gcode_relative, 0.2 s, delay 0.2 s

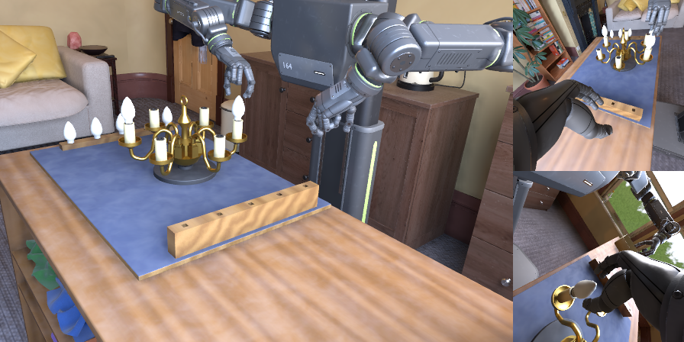R 308 -66 226, 12 11 -99, -20 98 8, 47, tips 13 9 104, 20 69 105, 5 69 105, -8 33 55, -18 33 50. L 396 314 249, -40 -17 -90, -65 74 14, 37, tips 12 -14 105, 20 -64 106, 5 -64 106, -9 -34 55, -18 -33 50. Base. Camera 1094 820 521, -64 -65 -40, -73 69 4

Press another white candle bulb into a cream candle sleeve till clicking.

T1 G91 G1 X12.4 Y-38.2 Z-11.5 A0.6 B1.3 C-7.9 S48.9
